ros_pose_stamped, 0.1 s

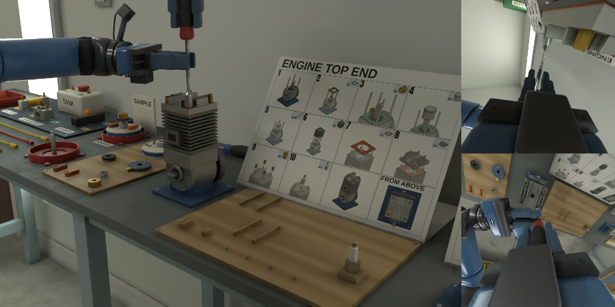R 644 82 348, 0 -1 -100, 51 -86 1, 31. L 642 85 275, 34 -94 0, 94 34 0, 16. Base. Camera -45 -606 415, 72 61 -31, 65 -76 0
right_pose: {position: {x: 0.6441, y: 0.0824, z: 0.3481}, orientation: {x: 0.964, y: 0.267, z: 0.002, w: 0.003}}
right_gripper: {position: 0.0311}
left_pose: {position: {x: 0.6423, y: 0.0851, z: 0.2755}, orientation: {x: 0.406, y: 0.578, z: -0.405, w: 0.581}}
left_gripper: {position: 0.0159}
base: {forward: 0.0000, left: 0.0000, turn_left: 0.000}

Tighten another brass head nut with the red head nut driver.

right_pose: {position: {x: 0.6439, y: 0.0830, z: 0.3478}, orientation: {x: 1.000, y: 0.021, z: -0.001, w: 0.000}}
right_gripper: {position: 0.0004}
left_pose: {position: {x: 0.6423, y: 0.0854, z: 0.2754}, orientation: {x: 0.406, y: 0.578, z: -0.405, w: 0.581}}
